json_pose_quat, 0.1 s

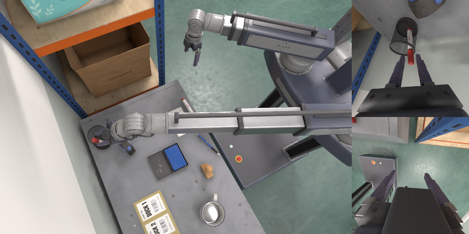R 386 -447 919, 0 0 -100, 0 -100 0, 80. L 909 -229 979, 59 -30 -75, 23 95 -20, 30. Camera 787 113 1876, -19 -31 -93, -89 45 4
{"right": {"position": [0.386, -0.447, 0.919], "rotation": [0.001, -1.000, 0.000, 0.001], "gripper": 0.080}, "left": {"position": [0.909, -0.229, 0.979], "rotation": [0.330, 0.077, 0.931, -0.134], "gripper": 0.030}}

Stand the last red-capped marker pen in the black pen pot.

{"right": {"position": [0.385, -0.447, 0.919], "rotation": [0.000, -1.000, 0.000, 0.000]}, "left": {"position": [0.869, -0.218, 1.000], "rotation": [0.358, 0.021, 0.910, -0.205], "gripper": 0.040}}
